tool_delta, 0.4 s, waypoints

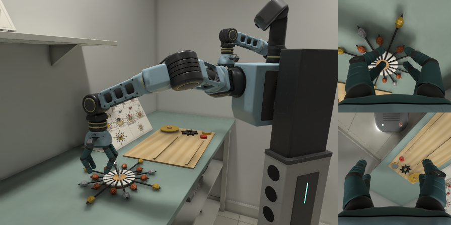R 283 129 1195, 0 100 0, -93 0 -36, 112, tips 19 -66 131, 19 66 131, -19 66 131, -19 -66 131. L -230 376 738, 0 100 -4, -100 0 3, 39, tips 19 28 131, 19 -27 131, -19 -27 131, -19 28 131. Base. Camera 464, 0 24 97, 100 -1 0

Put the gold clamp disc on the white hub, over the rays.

R500500500500500500500i500500500m500500500r500500500 L353449494500500503501i500499500m500500500r500500500 B500500500
